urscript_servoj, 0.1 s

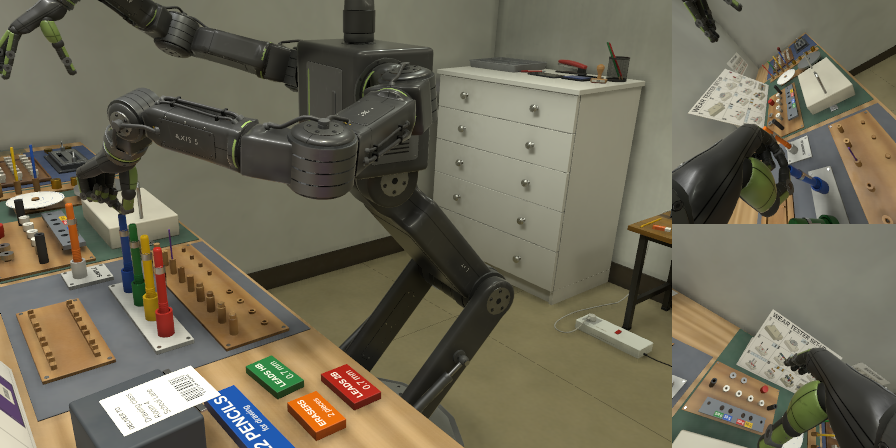R joints 106 37 -72 74 -108 90 -146, 606 -233 355, 0 0 -100, 100 0 0, 96, tips 15 -12 123, 21 106 124, 4 106 125, -13 107 122, -28 104 102. L joints 82 40 -77 93 96 -58 -18, 525 78 146, 3 -7 -100, -39 92 -7, 0, tips 18 -39 107, 20 -52 108, 6 -43 74, -10 -40 66, -22 -40 59. Torso joints 378. Base. Camera 629 1128 505, -41 -84 -36, -90 44 0
servoj([1.8443, 0.6509, -1.2540, 1.2952, -1.8765, 1.5695, -2.5448]) # right
rq_move(0) # right
set_thumb([0.015, -0.012, 0.123]) # right
set_index([0.021, 0.106, 0.124]) # right
set_middle([0.004, 0.106, 0.125]) # right
set_ring([-0.013, 0.107, 0.122]) # right
set_little([-0.028, 0.104, 0.102]) # right
servoj([1.4268, 0.6981, -1.3414, 1.6173, 1.6734, -1.0190, -0.3118]) # left
rq_move(255) # left
set_thumb([0.018, -0.039, 0.107]) # left
set_index([0.020, -0.052, 0.108]) # left
set_middle([0.006, -0.043, 0.074]) # left
set_ring([-0.010, -0.040, 0.066]) # left
set_little([-0.022, -0.040, 0.059]) # left
set_torso([0.378])
set_base([0.000, 0.000, 0.0000])

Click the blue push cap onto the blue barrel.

set_thumb([0.018, -0.042, 0.105]) # left
set_index([0.020, -0.050, 0.107]) # left
set_middle([0.006, -0.043, 0.072]) # left
set_ring([-0.010, -0.040, 0.063]) # left
set_little([-0.021, -0.040, 0.057]) # left
set_base([0.000, 0.000, 0.0001])
